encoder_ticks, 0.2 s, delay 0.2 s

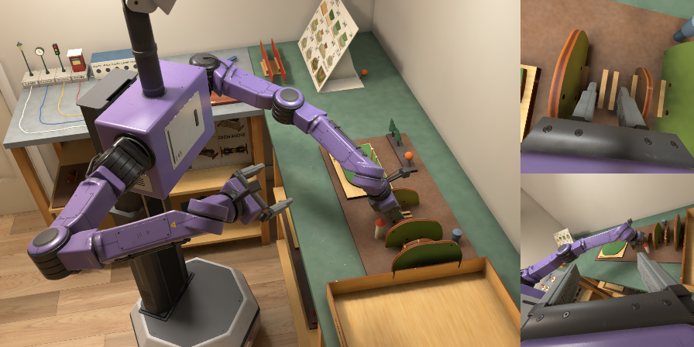R joints 136 85 60 114 138 59 -47, 480 -212 1225, 32 90 -31, 81 -42 -40, 94. L joints 79 2 84 35 37 78 51, 737 130 878, 44 26 -86, 51 -86 0, 36. Torso joints 770. Base. Camera 832 -1015 2053, -32 67 -67, 92 38 -6
3597,3017,2725,3350,3618,2722,1514,94,2952,2075,3006,2443,2467,2939,2630,36,770,0,0,2048

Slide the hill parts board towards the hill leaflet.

3597,3017,2725,3350,3618,2722,1514,94,2951,2074,3006,2441,2467,2939,2629,0,770,0,0,2048
